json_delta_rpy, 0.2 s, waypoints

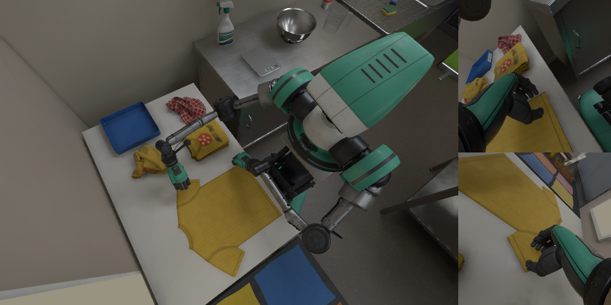R 567 -229 870, 1 -1 -100, 0 100 -1, 32, tips 15 24 124, 21 70 125, 4 70 125, -12 70 122, -28 73 109. L 270 -141 860, -1 0 -100, -1 100 0, 31, tips 15 -23 124, 21 -70 125, 4 -70 125, -12 -71 122, -28 -72 110. Base. Camera 619 154 1916, -28 -34 -90, -83 55 5

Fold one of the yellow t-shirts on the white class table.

{"right": {"position": {"x": -0.1, "y": 1.3, "z": -7.4}, "rotation": {"roll": 0.0, "pitch": -0.2, "yaw": -0.7}, "thumb": {"thumb_x": 0.0, "thumb_y": -0.8, "thumb_z": 0.3}, "index": {"index_x": 0.0, "index_y": -0.2, "index_z": 0.5}, "middle": {"middle_x": 0.0, "middle_y": -0.1, "middle_z": 0.3}, "ring": {"ring_x": 0.0, "ring_y": -0.2, "ring_z": 0.0}, "little": {"little_x": 0.1, "little_y": -0.2, "little_z": 0.0}}, "left": {"position": {"x": 0.2, "y": -0.1, "z": -7.3}, "rotation": {"roll": 0.1, "pitch": 0.0, "yaw": 0.4}, "thumb": {"thumb_x": 0.1, "thumb_y": 0.6, "thumb_z": 0.4}, "index": {"index_x": 0.0, "index_y": 0.1, "index_z": 0.2}, "middle": {"middle_x": 0.0, "middle_y": 0.1, "middle_z": 0.3}, "ring": {"ring_x": 0.0, "ring_y": -1.4, "ring_z": 0.0}, "little": {"little_x": 0.1, "little_y": 0.2, "little_z": 0.0}}, "base": {"forward": 0.5, "left": 0.2, "turn_left": 0.0}}
